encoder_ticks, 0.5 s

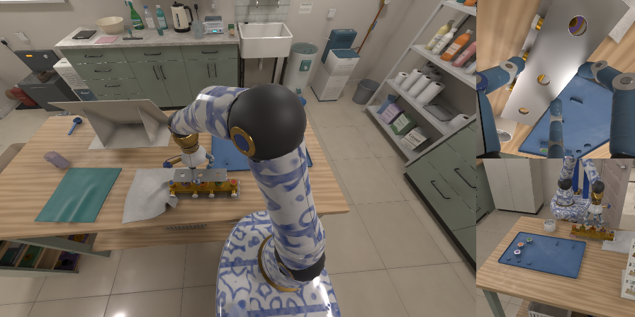R joints -40 20 1 109 -1 51 44, 382 275 1007, 0 -1 -100, 100 -5 1, 67, tips 0 -49 146, 32 20 146, -33 20 146. Torso joints 573. Base. Head -4 54. Camera 13 146 1588, 59 -4 -81, -7 -100 0
1590,2280,2057,3289,2033,2626,2554,67,0,-49,146,32,20,146,-33,20,146,573,0,0,2048,2002,2663

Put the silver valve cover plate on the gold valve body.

1589,2293,2058,3300,2033,2603,2557,52,0,-36,145,30,11,145,-31,11,145,573,0,0,2048,2003,2663
